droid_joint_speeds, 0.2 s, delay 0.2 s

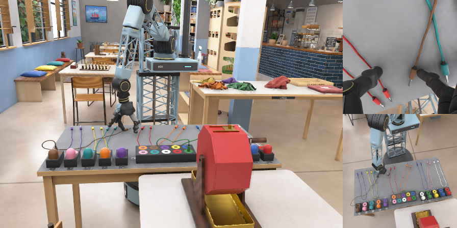R joints 34 56 -8 113 29 23 71, 468 -323 27, -8 16 -98, -74 -67 -5, 74, tips 0 -50 176, 30 125 157, 0 48 178, -30 125 157. Torso joints 641. Base. Camera 1984 -549 614, -91 29 -31, 30 95 4

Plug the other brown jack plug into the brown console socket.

[-0.15, 0.09, -0.14, 0.00, -0.02, -0.10, 0.10, 0.68, 0.000, 0.032, -0.047, 0.000, 0.000, 0.000, 0.000, -0.036, -0.052, 0.000, 0.000, 0.000, 0.000, 0.000, 0.000, 0.00]
